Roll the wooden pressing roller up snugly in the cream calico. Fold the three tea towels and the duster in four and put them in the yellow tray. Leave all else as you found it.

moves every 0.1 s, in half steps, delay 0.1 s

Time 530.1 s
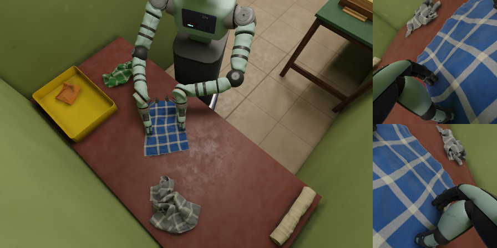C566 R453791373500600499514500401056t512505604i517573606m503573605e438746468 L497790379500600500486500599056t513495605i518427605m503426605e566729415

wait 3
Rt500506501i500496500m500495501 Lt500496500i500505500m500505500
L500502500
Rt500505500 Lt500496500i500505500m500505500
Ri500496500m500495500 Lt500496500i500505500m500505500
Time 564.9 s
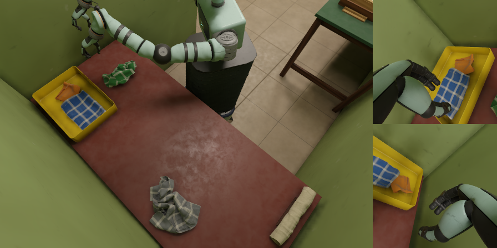C566 R371712481501600500408501460034t513516604i518563605m504563605e446693534 L390712438499600500592501539035t513484604i518437605m503437606e478692421

R507506505t500501500i500499500m500499500 L511504494498504502500t500499500i500501500m500502500
R514514510t500503500i500498500 L520514488499510504500t500497500i500502500
R519526515498498502500t501508499i500495499m500498500 L527526481499516506500t501491499i500505499m500503499
R520538519t500502500i500498500m500499500 L534536474497522509500t500497500i500501500m500501500
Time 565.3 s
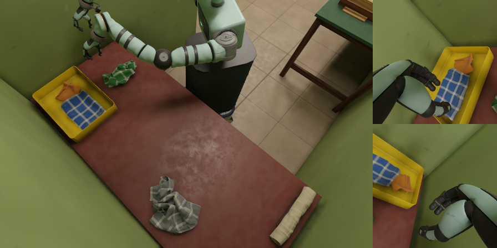C566 R372715483500600500408500460032t513517604i518561605m504562605e446696536 L392715436497600499594503534031t513483604i518439605m503439605e479695416

R522546523500498502500i500501500 L540546471497526509500t500501500
R525552524500498502500i500502500 L541550468498528511500
R524554522498496502500t500498500i500501500 L542554470498528513500
R522554521498496502500 L540556473498530513500
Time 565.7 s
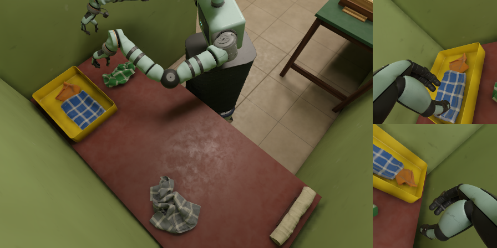C566 R376726488498600499409498458029t513519604i518561605m504561605e445708547 L400726430488599498598512515029t513481604i518439605m503440605e487708399

R520556519498496502500 L534558476500530512500
R517556517498494500500 L531560478500528512500
R517556513500494500500 L527562481500528514500
R517556513500494500500 L526562483503528516500
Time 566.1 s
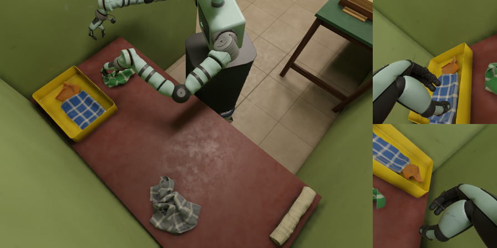C566 R380741492496600498411496454031t513518604i518561605m504561605e448721557 L407741424477597502597523490030t513482604i518439605m503440605e502724385

R516556511498492500500 L526562485505528515500
R516556509498492500500 L524564488505528515500
R516556507500492500500 L523564490505526515500
R515554505500490502500 L519564491507526515500
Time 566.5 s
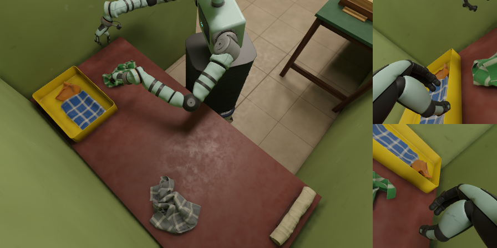C566 R383753494496600497414495450031t513518604i518561605m504561605e451727561 L411754422467594509590534473030t513482604i518439605m503440605e511732381

R515548503500490502500 L515560493507524515500
R513542502500492500500 L513552496507520515500
R509530503500494500500 L510538498504516511500
R506520501 L506524499501510508500
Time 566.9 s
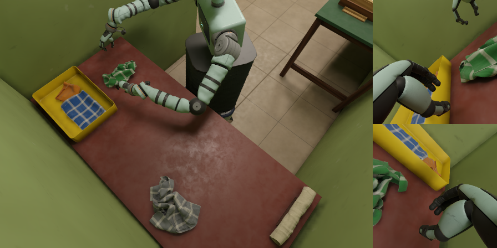C566 R385764494495600498418495444031t513518604i518561605m504561605e454734564 L414768420459589521579546460030t513482604i518439605m503440605e520739379

R504508501498498500500 L504510501501506504500
R502500502 L502500502
R502496502500500500500
L502496502
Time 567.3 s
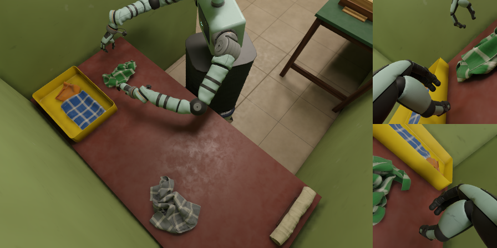C566 R385766494495600497418495443031t513518604i518561605m504561605e455735564 L414770420458588522577547458030t513482604i518439605m503440605e520740380

hold
L503496504 B501500501
L501496508 B501499504
L500498512500502500500 B502498506
L501496516500504500500 B504497509
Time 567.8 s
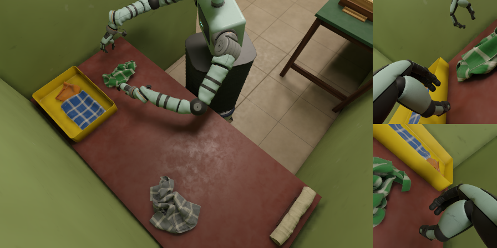C566 R385766493496600497418495442031t513518604i518561605m504561605e454735563 L414770420458588522578547458030t513482604i518439605m503440605e520740380

L501496518500506500500 B505496511
L500498522500506500500 B506495513
L500496524500506500500 B507495515
L503496526500506500500 B507495517
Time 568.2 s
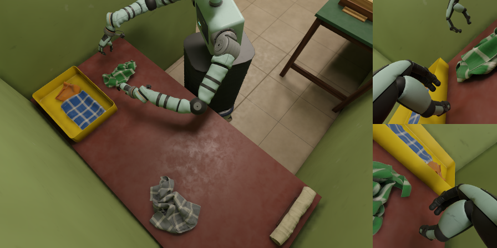C566 R383766488496600497421495439031t513518604i518561605m504561605e450735561 L414770421458588522578547458030t513482604i518439605m503440605e520740381

L503498528500506500500 B507494519
L502496532500508500500 B508494521
L500494535500510500500 B509493521
L500496533500508500500 B510493522
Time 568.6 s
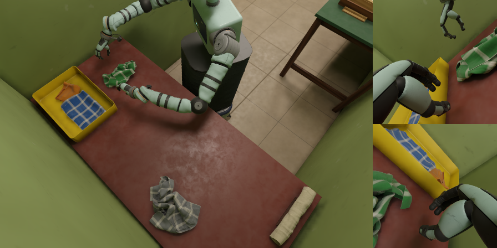C566 R380766479496600497424495435031t513518604i518561605m504561605e442735556 L415770420458588522578547458030t513482604i518439605m503440605e521741382

L500498535500508500500 B510493523
L502498534500510500500 B510493523
L502496534500510500500 B509493522
R502496502 L502494534500508500500 B509493522
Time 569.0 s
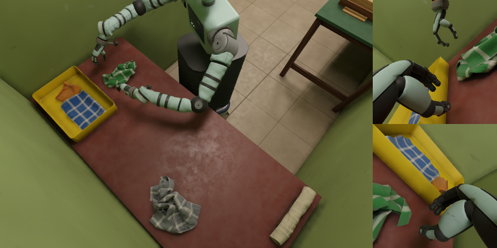C566 R376766467496600496430495429031t513518604i518561605m504561605e431735549 L414770420459588522578547458030t513482604i518439605m503440605e521741384

L502494534500508500500 B509493522
L502496532500508500500 B509493521
L501498528500508500500 B509494519
L501498526500508500500 B508494518
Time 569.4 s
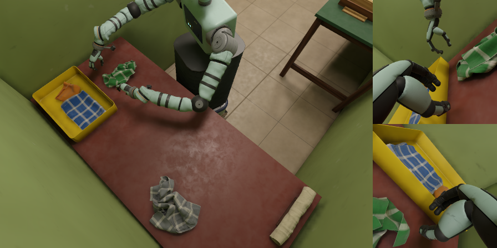C566 R373766459496600496434495425031t513518604i518561605m504561605e425735544 L415770420459588522578547459030t513482604i518439605m503440605e522742385

L500498524500506500500 B507495517
L502496522500504500500 B506496514
L503494520500504500500 B505496512
L503496516500504500500 B504496510
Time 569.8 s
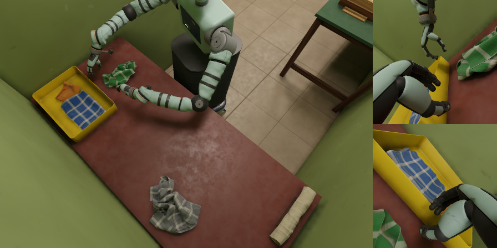C566 R372766451497600496438495422031t513518604i518561605m504561605e418735538 L415770419459588521578547459030t513482604i518439605m503440605e522742386

L502496512500504500500 B503497508
L501496508 B502499505
hold
L502496502
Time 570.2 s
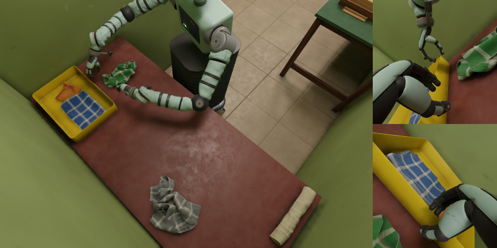C566 R372766448497600496439495421031t513518604i518561605m504561605e417735536 L415770419459589521578547459030t513482604i518439605m503440605e522742386

hold
hold
hold
L502498502
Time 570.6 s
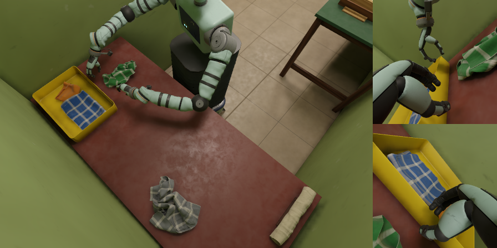C566 R372766448497600496439495421031t513518604i518561605m504561605e417735536 L415770419459588522578547459030t513482604i518439605m503440605e522742386

hold
hold
Rt500499500i500501500m500501500
R503496508500496500500t500493500i500507500m500507500
R504498513502490500500t500492500i500508500m500508500
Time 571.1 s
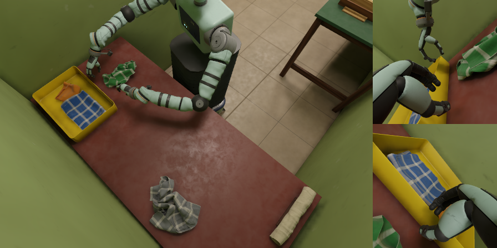C566 R372766448497600496440495420032t513517604i518561605m504562605e417735536 L415770419459588522578547459030t513482604i518439605m503440605e522742386

R505498519502486500500m500506500
R504500526502480498500
R506502532504476497500
R507504531504472497500
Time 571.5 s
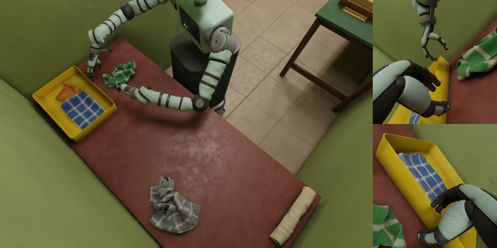C566 R372766453498600497450497413046t513510604i518568605m504569605e416735540 L415770419459588522578547459030t513482604i518439605m503440605e522742386

R507506531504472499500
R507508529502472500500
R507510527502472498500
R506514525502472498500
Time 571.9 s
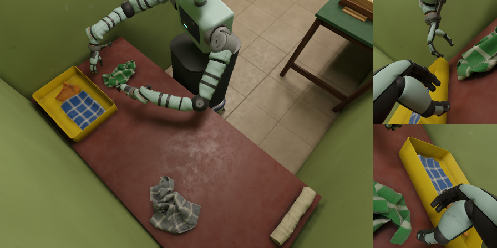C566 R374769460499600499470499404046t513510604i518569605m504569605e416735545 L415770419459588522578547459030t513482604i518439605m503440605e522742386

R508518523502472500500
R508520521502472500500
R507526519500474500500
R507530515500478500500
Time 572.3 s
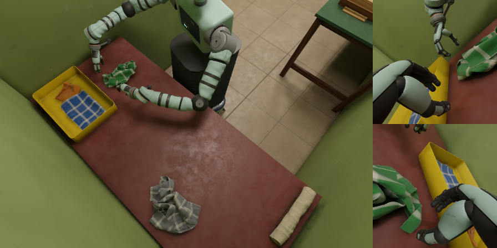C566 R375774465500600500492500400046t513510604i518569605m504569605e417736547 L415770419459588522578547459030t513482604i518439605m503440605e522742386

R504526511500484500500
R503518506500490500500
R505508503500494500500
hold
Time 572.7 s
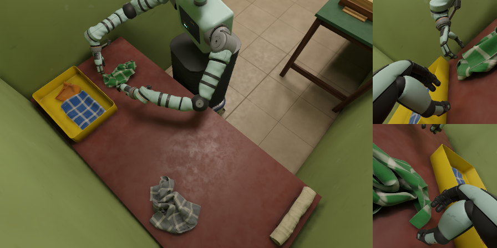C566 R375780467500600500503500400046t513510604i518569605m504569605e418739546 L415770419459588522578547459030t513482604i518439605m503440605e522742386

hold
hold
R502502500
R502506500
R502512502
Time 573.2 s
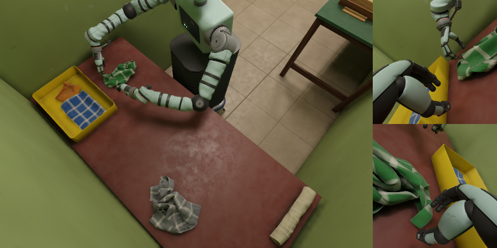C566 R375780467500600500503500400046t513510604i518569605m504569605e418739546 L415770419459588522578547459030t513482604i518439605m503440605e522742386

R504518501
R504522499
R504524499
R504522501
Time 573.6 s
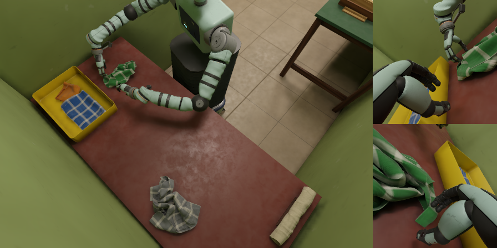C566 R376785467500600500503500400046t513510604i518569605m504569605e419741546 L415770419459588522578547459030t513482604i518439605m503440605e522742386

R502518502502500502500
R502512500
R504508499
hold
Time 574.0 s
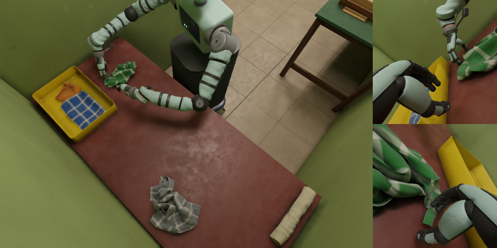C566 R376789466500600500503500400046t513510604i518569605m504568605e420742545 L415770419459588522578547459030t513482604i518439605m503440605e522742386

hold
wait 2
R502498502
R502500502
hold
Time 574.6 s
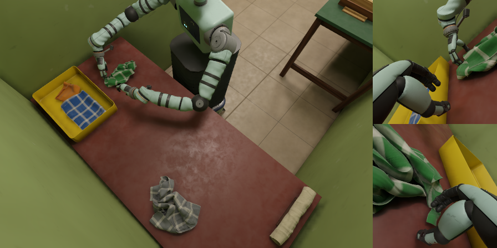C566 R376790467500600501503501400046t513510604i518569605m504569605e421743545 L415770419459588522578547459030t513482604i518439605m503440605e522742386

R502502502
hold
R500500502500502500500
R500502502
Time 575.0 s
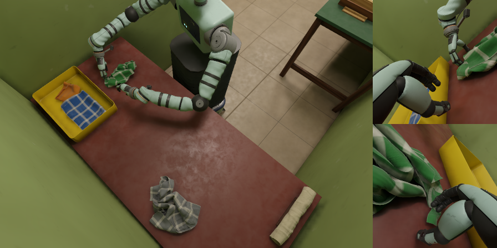C566 R376790467500600500503500400046t513510604i518569605m504569605e421743545 L415770419459588522578547459030t513482604i518439605m503440605e522742386

Rm500501501
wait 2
R502502500t500506500i500495500m500495500
R502502498
R502502498i500495500m500495500
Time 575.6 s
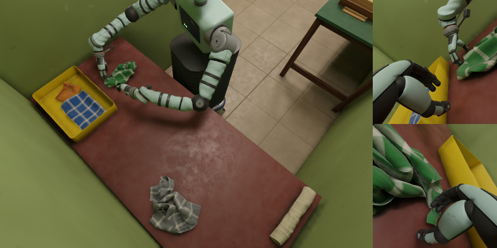C566 R376790466500600500503500400042t513512604i518567605m504567605e421743545 L415770419459588522578547459030t513482604i518439605m503440605e522742386

R502502498t500504500i500495500m500496500
R502502498t500503500i500495500m500496500
R502502498t500503500i500495500m500496500
R502502498t500503500i500495500m500496501
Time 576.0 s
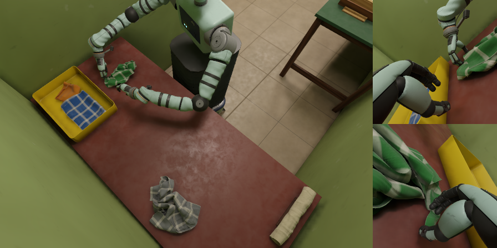C566 R376790465500600500502500400032t513517604i518562605m504562604e421743544 L415770419459588522578547459030t513482604i518439605m503440605e522742386

R502502498t500504500i500495500m500497501
R501502496i500495500m500496501
R501502496t500504500i500495500m500496500
R502502498t500504500i500495500m500496500
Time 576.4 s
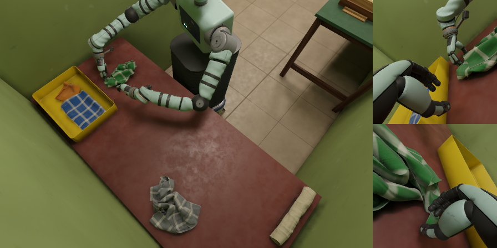C566 R376790464500600500502500400023t513521604i518557605m504556605e421743542 L415770419459588522578547459030t513482604i518439605m503440605e522742386

R502502498t500504500i500495500m500496500
R502504498t500504500i500495500m500496501
R502504498t500504500i500495500m500497501
R502502498t499504500i500495500m500496501
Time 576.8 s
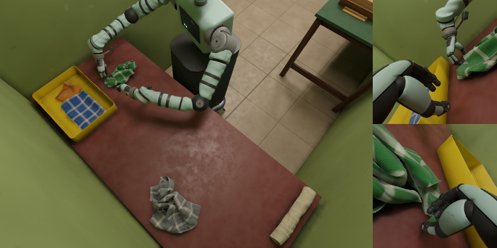C566 R376790463500600500502500400014t513525604i518551605m504551605e421743541 L415770419459588522578547459030t513482604i518439605m503440605e522742386

R502502498t499504500i500495500m500496500
R502504500t500504500i500494500m500496500
Rt500505500i500494500m500496500
R502502502t500505500i500494499m500496500
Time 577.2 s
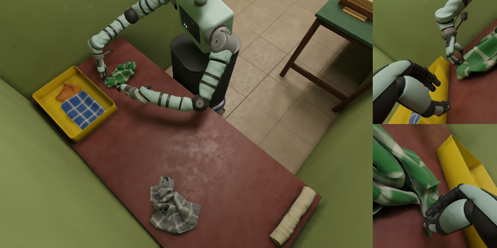C566 R376790462500600500502500400002t513530604i518545606m504545605e421742540 L415770419459588522578547459030t513482604i518439605m503440605e522742386

Rt500505500i500494498m500496500
Rt500505500m500496501
Rt500506500m500501501
Rt500508499
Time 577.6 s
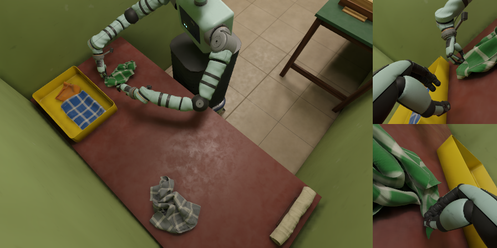C566 R376790462499600500502500400000t512531606i518540605m504543605e421742540 L415770419459588522578547459030t513482604i518439605m503440605e522742386

Rt500509499i499499500m500499500
Rt502518493i498493497m500494498
Rt504531485i497483492m501488495
Rt506541476i497477486m501484492
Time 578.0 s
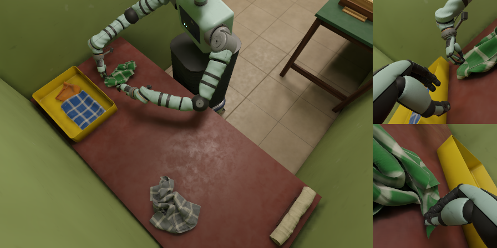C566 R376790462499600500502500400000t512534606i517539604m503544605e420742540 L415770419459588522578547459030t513482604i518439605m503440605e522742386

hold
hold
hold
R502496502
R502494502t507533482i498485491m501487494
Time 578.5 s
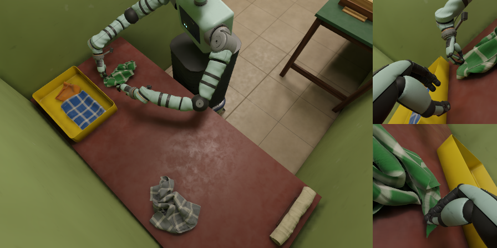C566 R376790462499600500502500400000t510537605i517536603m503543605e420742540 L415770419459588522578547459030t513482604i518439605m503440605e522742386

R504490501t506529485i498487493m501488494
R504480501500498500500t505526488i498489494m501489495
R504470501t504524489i498489494
R506464501t504523490i498490495m500489495
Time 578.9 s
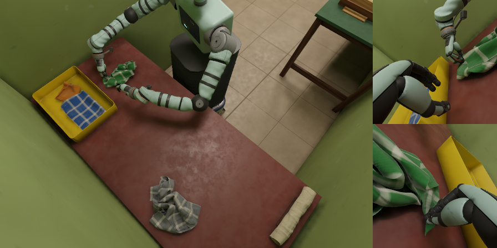C566 R376789462500600501503501400000t511537605i518537604m504544606e420742541 L415770419459588522578547459030t513482604i518439605m503440605e522742386

R508462501t504522491i498491496
R508460501498500498500t504521492i498492496m503490496
R510460498498502498500
R512462498496506499500m503489495
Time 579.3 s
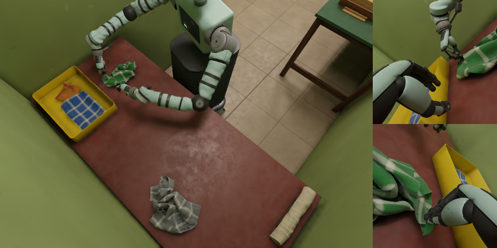C566 R377781462500600500503500400000t511538605i518537604m501544607e419739543 L415770419459588522578547459030t513482604i518439605m503440605e522742386

R514464498496508501500
R515466495496508501500
R515470495496508499500
R512478498496506499500t502520492
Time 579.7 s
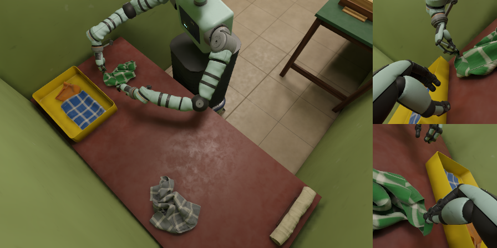C566 R380773461500600497498497400000t512538605i519538604m505544607e418738547 L415770419459588522578547459030t513482604i518439605m503440605e522742386

R508484499496504501500
hold
hold
hold
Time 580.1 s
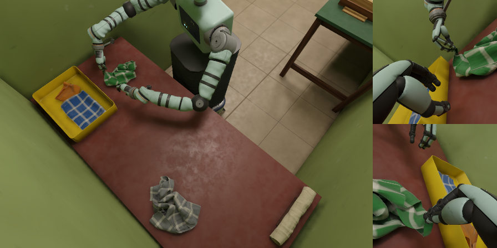C566 R381770461500600495494495400000t512538605i519538604m505544607e418737548 L415770419459588522578547459030t513482604i518439605m503440605e522742386

hold
R506490499500502500500 L506496501
R510484496498508500500 L510496498
R513474494498512500500 L515496495500502500500
R519468493496516501500 L521496494
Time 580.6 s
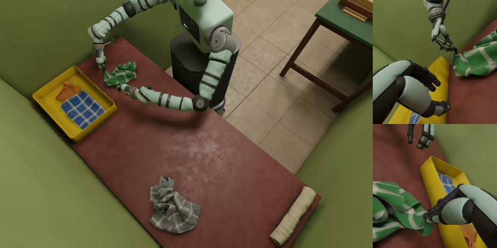C566 R382768460500600494490494401000t512538605i519538604m505544607e417737549 L416770419459588522578547459030t513482604i518439605m503440605e524742386

R520464488494522501500 L529496491500504500500
R522462484492524501500 L535498490
R521466480492526503500 L538498485500504502500
R521472478492526503500 L542498483502504502500
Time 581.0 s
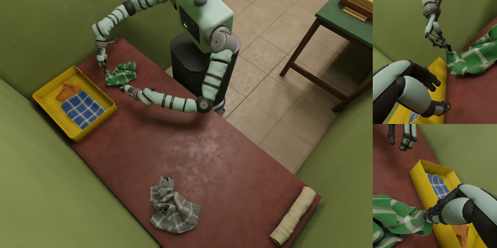C566 R386761457497599490474489404000t513538605i519538604m505544607e417736551 L422770416459588523577547457030t513482604i518439605m503440605e530742383

R516476475492526503500 L544500482502504502500
R512480474492524503500 L544500482
R510486474492520503500 L542502483502502502500
R506490479492518503500 L536502484503502504500
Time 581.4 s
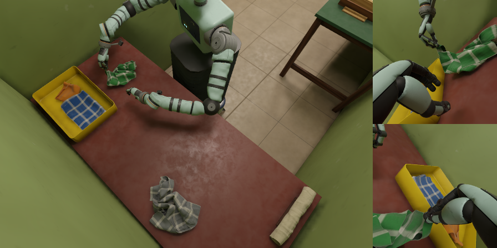C566 R389757452493599486458484411000t513538605i519538604m505543607e418737548 L430770413459588524576548456030t513482604i518439605m503440605e538743382

R503492483494512503500 L527502489
R502494489496508503500 L517500495500502502500
L508498499
hold
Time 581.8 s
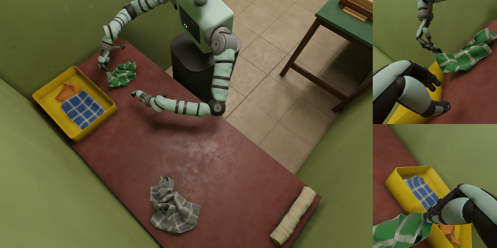C566 R389756447489598483450480416000t513538605i519538604m505543607e418739545 L436771410457586526574550455030t513482604i518439605m503440605e544744381

hold
hold
hold
R500498502
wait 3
R502494502 L500494502
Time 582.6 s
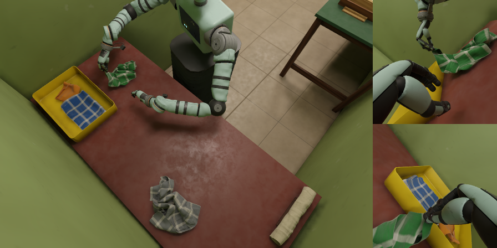C566 R389756447489598482450479416000t513538605i519538604m505543607e418739545 L437771410457586526574550455030t513482604i518439605m503440605e544744381

R502484502e504488497 L500484502e495492505
R502470502e506472499 L502472502e498482511
R503460504e508456499 L502460502e498472514
R505454503e508450499 L503454504e497466515
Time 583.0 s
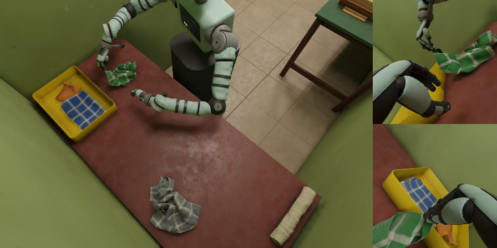C566 R389751447489598482450479416000t513538605i519538604m505543607e419736545 L436767410457586526574550455030t513482604i518439605m503440605e544742382

R502446502e506446497 L502446502e496460513
R500448502500500502500e506448497 L502450502e496460511
R500456502e508454499 L500456502e496462511
R502460500e508456499 L500460502e496464513
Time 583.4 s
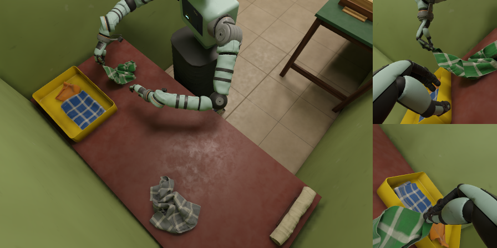C566 R389740448488598482450479416000t513538605i519538604m505543607e420724545 L437756410457586526574550455030t513482604i518439605m503440605e544733385

R502460500e508454497 L502458502e498462513
R502458502e508454499 L502456502e498462511
R502460502e508458499 L502460502e496464511
R502460502e508458497 L502462502e496464511
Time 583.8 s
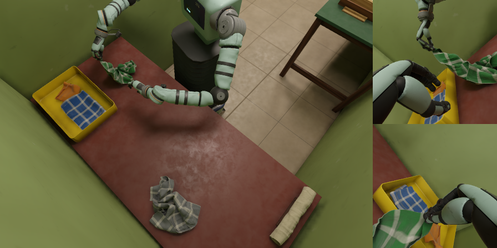C566 R390732448488598482450479416000t513538605i519538604m505543607e422714545 L436747410457586526574550455030t513482604i518439605m503440605e544724387

R500458502e506456497 L500458502e496462511
R500460502e506456497 L500460500e496464511
R500462502e506458497 L502462500e496464511
R502458502e506456497 L502458502e497462509
